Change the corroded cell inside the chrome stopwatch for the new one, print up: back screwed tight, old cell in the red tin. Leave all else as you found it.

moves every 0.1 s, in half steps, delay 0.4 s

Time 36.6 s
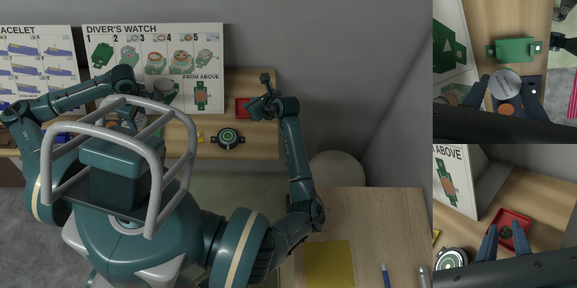C561 R517796453457571556579499562023e552779351 L432794436500600500466500406053e361752412

R491538516
R491536511
R496526506
R501516502
R501510502498500501510
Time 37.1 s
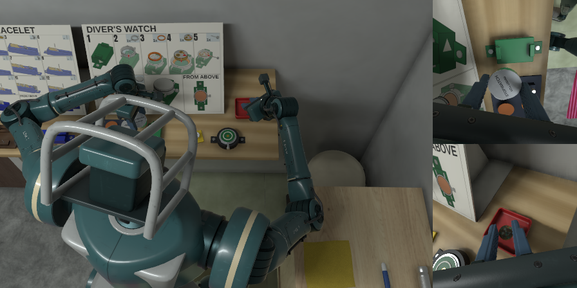C561 R516800455457571556579499562023e549780352 L432794436500600500466500406053e361752412

R500506500498500501507
hold
hold
hold
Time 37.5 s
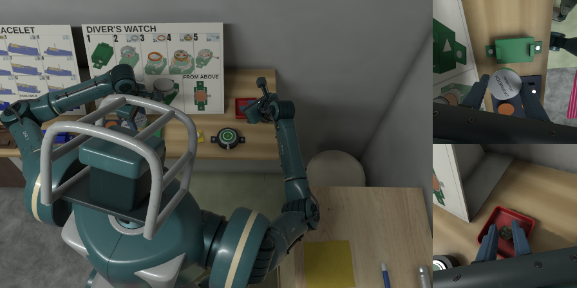C561 R515805456457571556579499562024e548780353 L432794436500600500466500406053e361752412

hold
R500494500
R497484499
R489452493
R475430483503498501505
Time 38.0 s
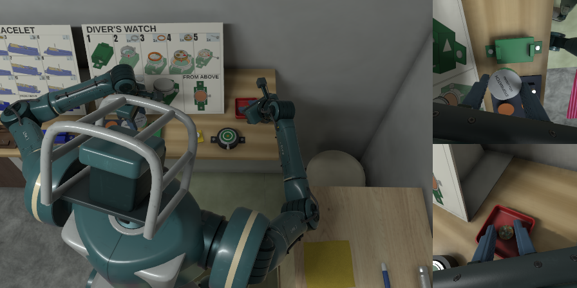C561 R515806456457571555579500562030e548780353 L432794436500600500466500406053e361752412

R450438464503494503500e499506492
R425468447503490503508
R408488441503488503500
R405496437506486504504
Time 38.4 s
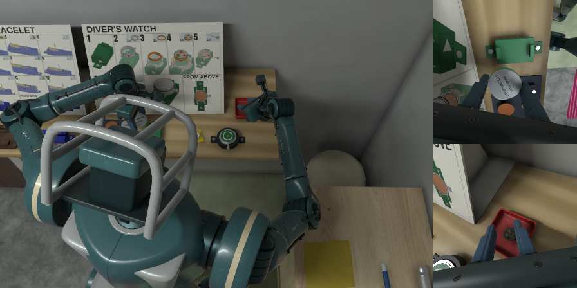C561 R513797455456570556578500562032e550779353 L432794436500600500466500406053e361752412

R404500435506486504500
R407502437504486505500
R418508446504488505500e473528476
R435516457503492503500
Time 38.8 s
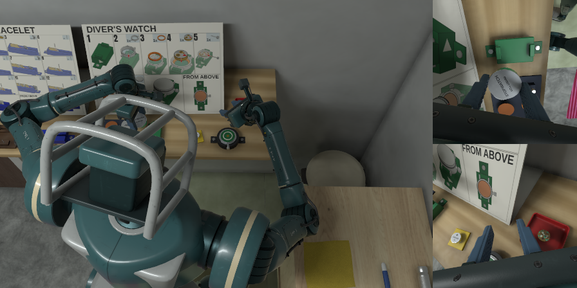C561 R495793443450568554573500568044e547784348 L432794436500600500466500406053e361752412

R457518472
R478516484500498500503
R492510494
hold
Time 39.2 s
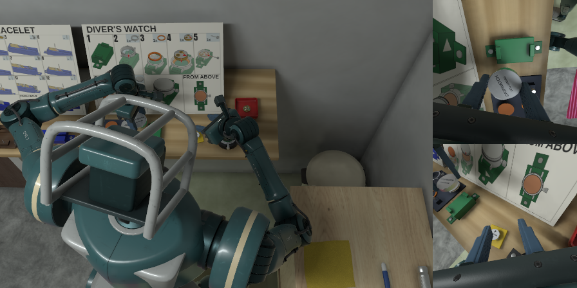C561 R478794431444564552568500574044e542790342 L432794436500600500466500406053e361752412

hold
hold
hold
hold
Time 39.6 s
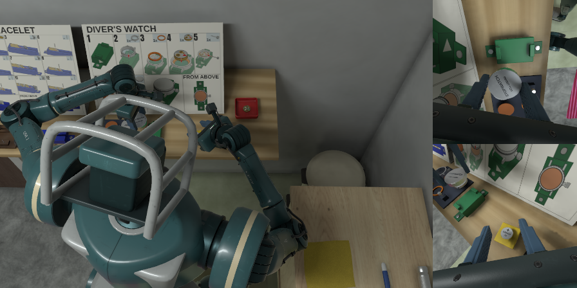C561 R475796429443564551567500574047e541791341 L432794436500600500466500406053e361752412

R498510501500500500491
R495520504500500500486
R493528504
R495526504
R496520501
R498512501
hold
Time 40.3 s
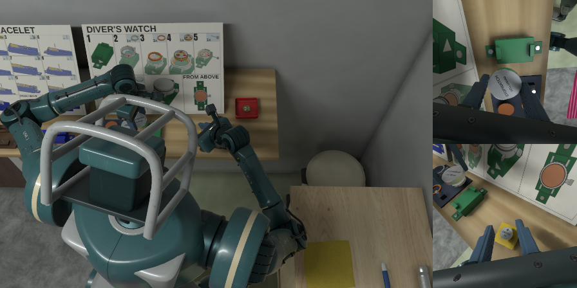C561 R474800430443564551567500574033e540791340 L432794436500600500466500406053e361752412

R500502500
hold
hold
R500500500500500500486
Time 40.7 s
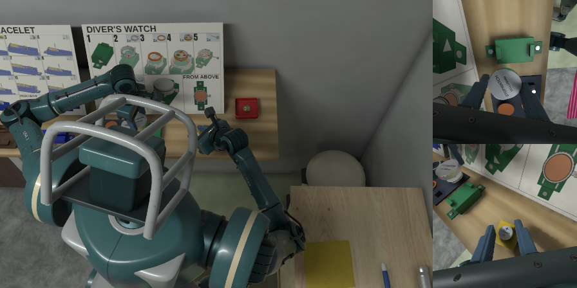C561 R474803430443564551567500574033e540792340 L432794436500600500466500406053e361752412

hold
hold
hold
R500496500500500500490
R500492500500500500490
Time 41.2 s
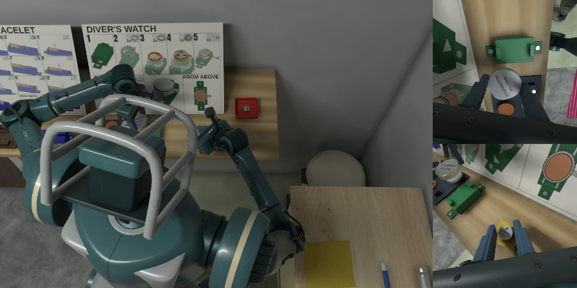C561 R474803430443564551567500574024e540792340 L432794436500600500466500406053e361752412

R510472499500500500490
R528446495500502500500
R556442491500504500500
R585466488500504500500
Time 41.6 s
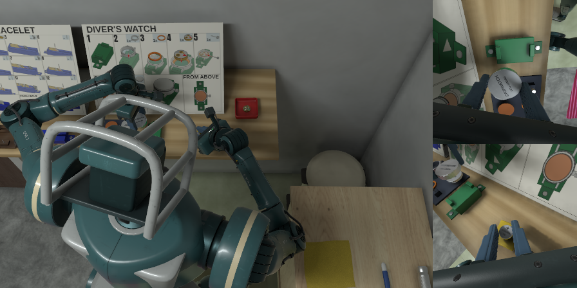C561 R474802430443564551567500574023e540792340 L432794436500600500466500406053e361752412

R597490486500506500505e550488460
R590504486500506500500e541492454
R568510489
R544510493
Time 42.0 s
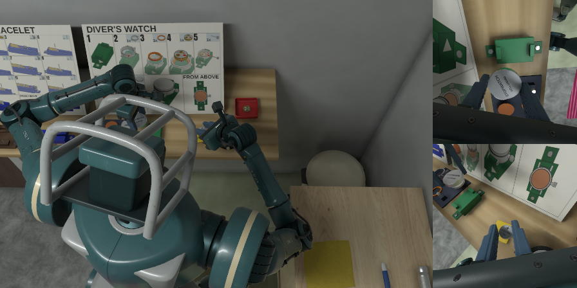C561 R485793428444564553569500573023e547789339 L432794436500600500466500406053e361752412

R520508497
R506504500
hold
hold
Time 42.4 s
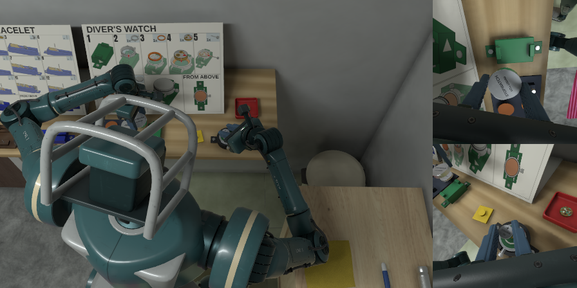C561 R500794426446564554570500571023e554787331 L432794436500600500466500406053e361752412

R499508503494500494500
R497516503488500489500
R496518506488500489500
R498518505490502491500
R499514503494500494500
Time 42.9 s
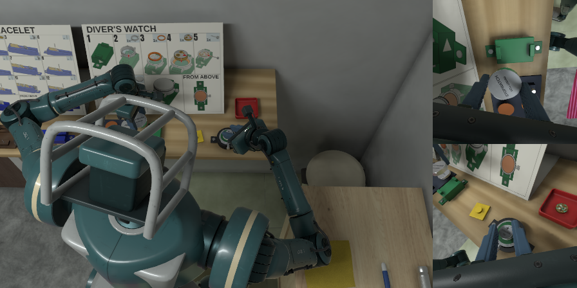C561 R501795426446565554571500571023e555787332 L432794436500600500466500406053e361752412

R498512501
R496508501501500502500
R497504503503500503500
R497504503506500506500
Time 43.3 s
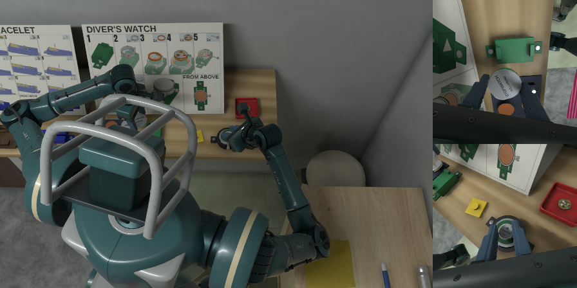C561 R500798427452573549571500571023e554786336 L432794436500600500466500406053e361752412

R499502503510500509500
R500502500512500511500
R500502500510500509500
hold
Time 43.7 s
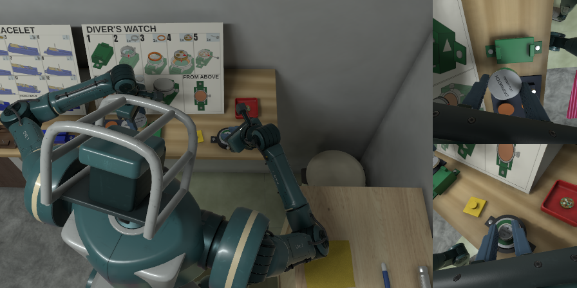C561 R499800428451572549571500571023e553786335 L432794436500600500466500406053e361752412

R501504502
hold
hold
R501500502
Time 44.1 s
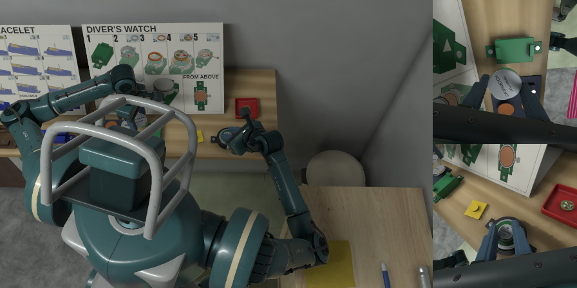C561 R499800428446564554571500571023e553788331 L432794436500600500466500406053e361752412

R500498500500500500510
R500498500500500500507
hold
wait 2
R500494500
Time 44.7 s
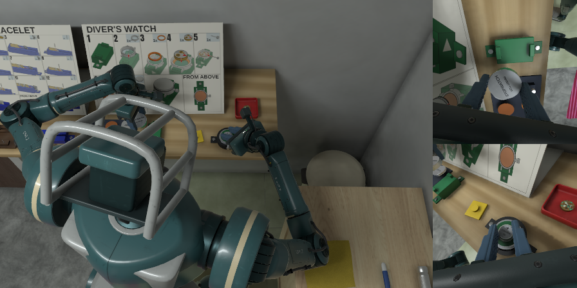C561 R499799428446564554570500571030e553788331 L432794436500600500466500406053e361752412

R503482501500502500500
R515452501502508499500
R534428501503516501504 L502500499
R566430501503524501500e523486492 L513500500
R596450501504530501504 L528500503
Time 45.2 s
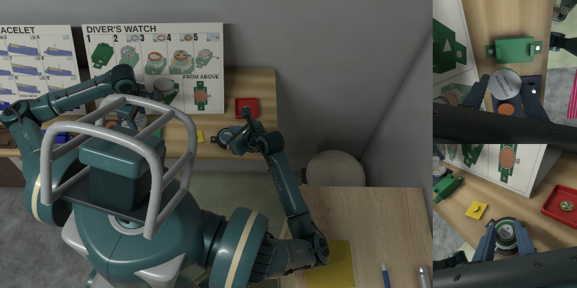C561 R499799428446564554571500571030e554787331 L432794436500600500466500406053e361752412

R613466502505534502500 L553500507
R619472502505536502503 L575500508
R618474500503534503500 L587500508
R616474500505534502504 L592500509
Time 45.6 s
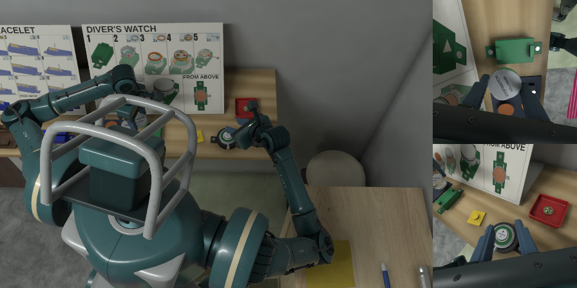C561 R509786428453563562579500561038e558784330 L433794436500600500466500406053e364753413

R614476499505534502500 L594500510e588504529
R606478500504532501500 L594502508
R580482500503524501500 L594500508
R551488500503516501500 L592500504
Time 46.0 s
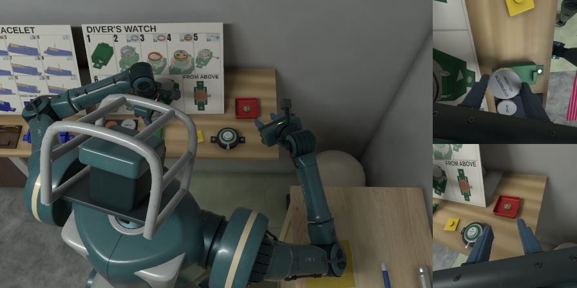C561 R533780429468560574592500540045e565781322 L449794438500600500466500406053e380757420

R525496500 L587500496
L581502483500502500500
R500500500 L564502465
L543502454502502499500
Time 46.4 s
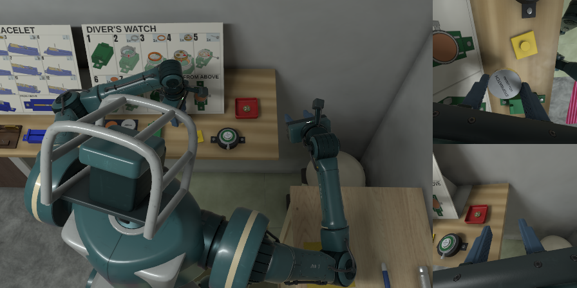C561 R553775429483558580598500521045e567779318 L469794440500600500466500406053e399757424

L526504457501502497500
L516502471499502498500
L508502487
L502500495
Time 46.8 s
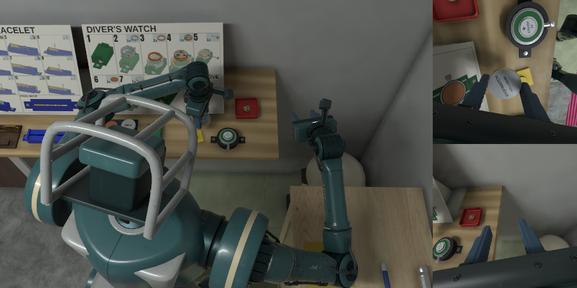C561 R555775429485557581598500519045e567779318 L484794435499600500466500406053e412758423

hold
hold
hold
L508500499500498500500
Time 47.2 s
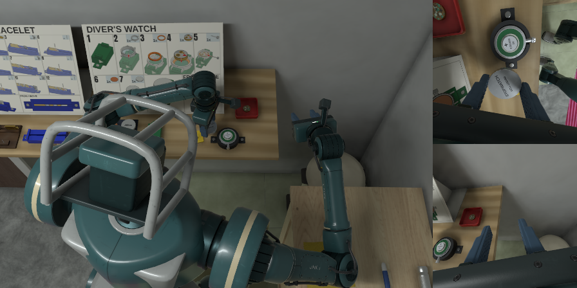C561 R555775429485557581598500519045e567779318 L487795430500600500465500406053e414759423

L518502496500496500500
L533502491500490500500e531494498
L545504489500486500500
L557502487500484500500
L556504485500484500500
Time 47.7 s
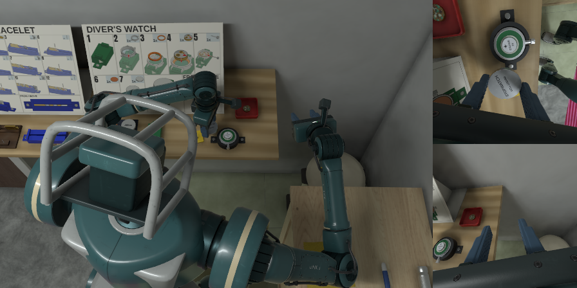C561 R555775429485557581598500519045e567779318 L488795429500600500466500406053e415759422

L540510488500488500500
L521516495502492499500
L506514500
L502508499
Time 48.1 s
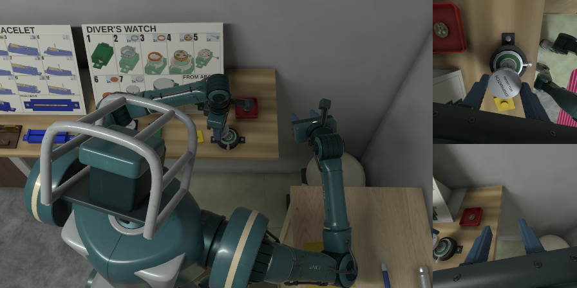C561 R555775429485557581598500519045e567779318 L499796427500600500476500403053e426758421

L500504500
hold
hold
hold
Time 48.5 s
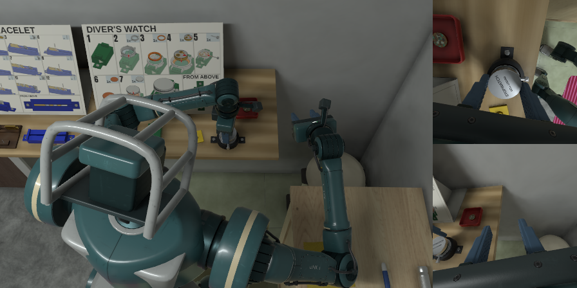C561 R555775429485557581598500519045e567779318 L502798426500600501480501402053e428759419

L498502501
L498504501
L498508501
L500510500
L500508500
hold
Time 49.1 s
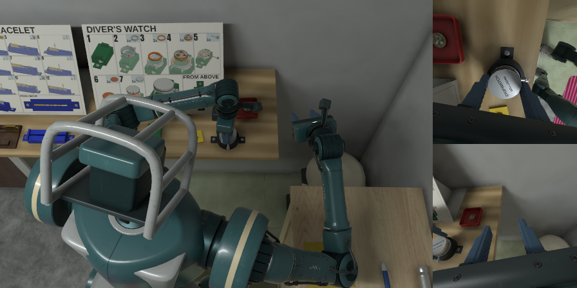C561 R555775429485557581598500519045e567779318 L502799426500600501480501402053e428759419

hold
L500500500500528500500
L500500500500558500500
L500500500500584500500e496478512
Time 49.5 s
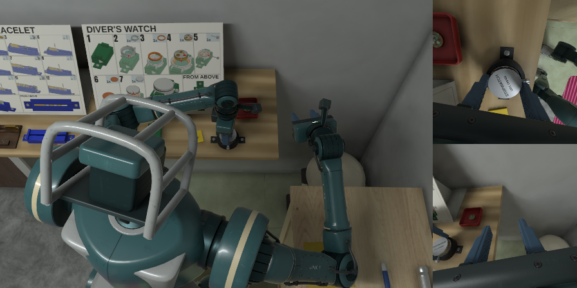C561 R555775429485557581598500519045e567779318 L501800426500600500480500402053e428760419

Re495504504 L500500500498602501500
L500500500498610501500
L500500500500612500500
L497500499500614500500
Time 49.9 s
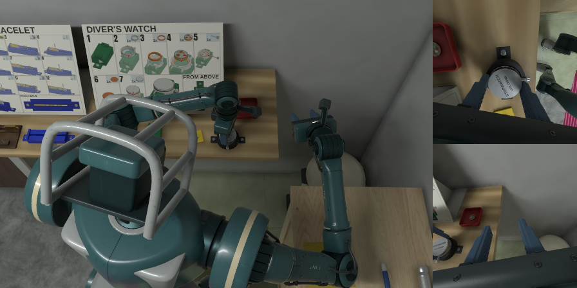C561 R555775429485557581598500519045e567779318 L502800426500600501454501411053e427758420

L497500499500612500500
L498500501500612500500e497478510
L498500501500614500500
L498500501501614502500
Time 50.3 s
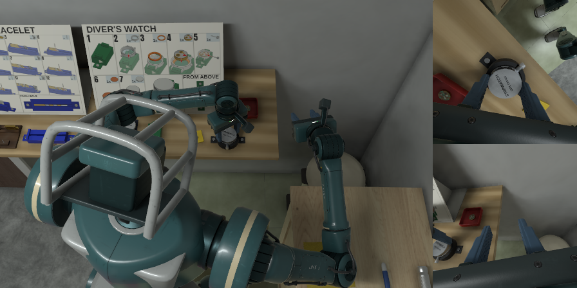C561 R555775429485557581598500519045e567779318 L502800426500600500405500470053e426754422

L498500501501614502500
L498500501501614502500e500480506
L499500503500614500500
L497500503500612500500
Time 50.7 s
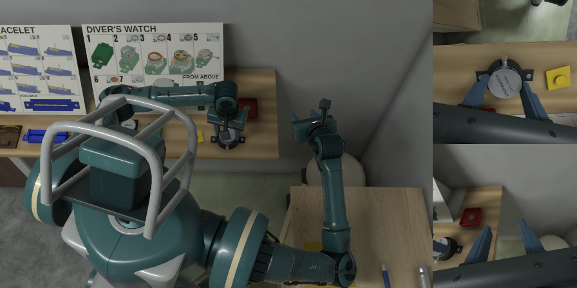C561 R555775429485557581598500519045e567779318 L501800426501600500413501549053e426750424

L497500503500612500500
L497500503503614501500e498482505
L497500503503614501500
L497500503503612501500
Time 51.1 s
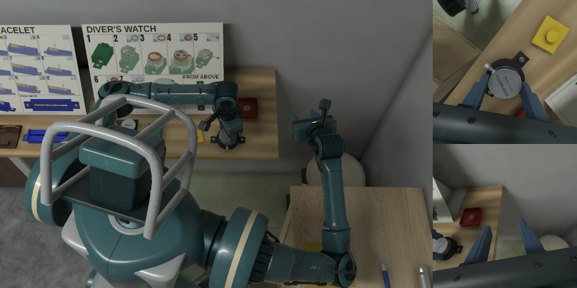C561 R555775429485557581598500519045e567779318 L501800426500600500476501597053e425747425

L499500504503614501500
L499500504503612501500
L499500504502612499500e501484504
L499500504500614500500
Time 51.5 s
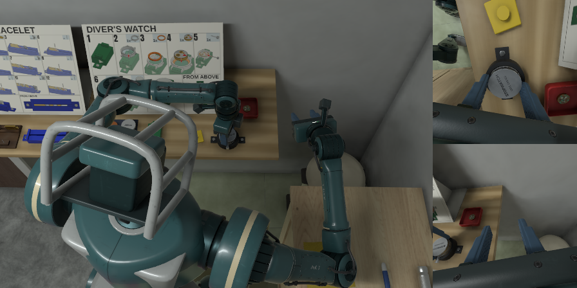C561 R555775429485557581598500519045e567779318 L501800426500600500554500584053e425744426

L499500504502614499500
L499500504502612499500
L501500504502612499500
L501500504502612499500e501488502
